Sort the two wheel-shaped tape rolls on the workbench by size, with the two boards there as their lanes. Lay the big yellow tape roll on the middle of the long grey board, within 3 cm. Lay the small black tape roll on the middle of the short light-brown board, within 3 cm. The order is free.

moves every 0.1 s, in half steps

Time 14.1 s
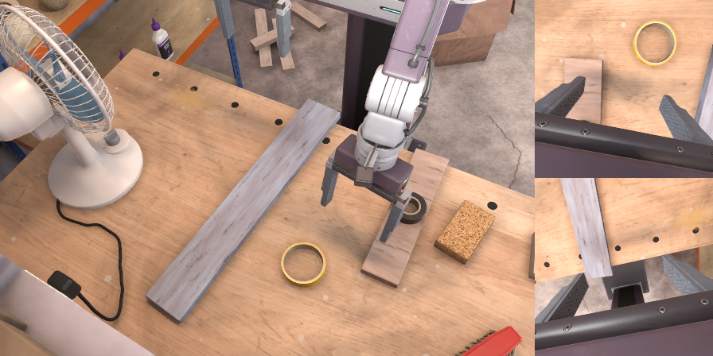C557 R482654422500600500414500550110e497562479 L519690344484597480422499563110e557589406

L397506452479508517500
L399518454480508515500
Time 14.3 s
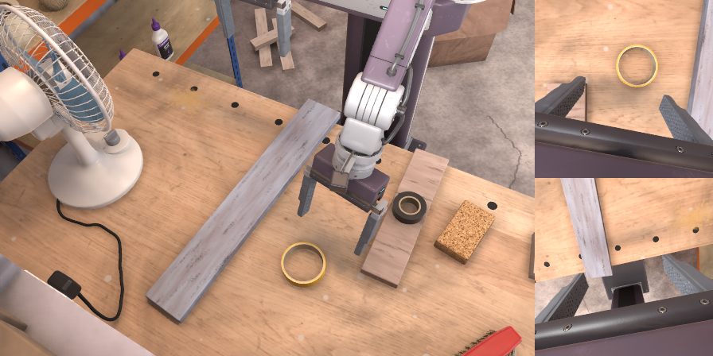C557 R482654422500600500414500550110e497562479 L509691339478594475424500565110e553593405

L418534461483506512500
L451550472488504509500
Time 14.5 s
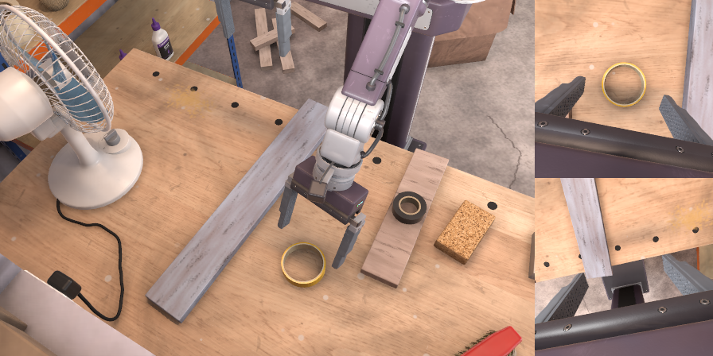C557 R482654422500600500414500550110e497562479 L501695336474592471425500566110e549600403

L478546486492502507500
L494524495
